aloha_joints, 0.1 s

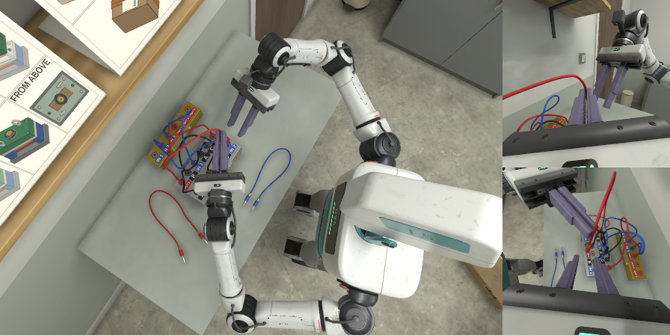R joints 102 53 -61 93 -69 94 -6, 489 -190 318, 27 51 -82, 84 -54 -6, 36. L joints 74 19 -50 97 -92 43 -1, 519 -138 360, 26 -96 -11, -95 -27 15, 5. Torso joints 324. Base. Camera 371 91 1085, 6 -22 -97, -97 -24 0
[1.292, 0.339, -0.865, 1.686, -1.612, 0.742, -0.009, 0.04, 1.788, 0.918, -1.064, 1.621, -1.206, 1.641, -0.113, 0.28, 0.324, 0.000, 0.000, 0.000]

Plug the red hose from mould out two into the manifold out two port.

[1.293, 0.338, -0.866, 1.686, -1.613, 0.742, -0.009, 0.00, 1.791, 0.833, -1.088, 1.571, -1.240, 1.627, -0.087, 0.28, 0.324, 0.000, 0.000, 0.000]
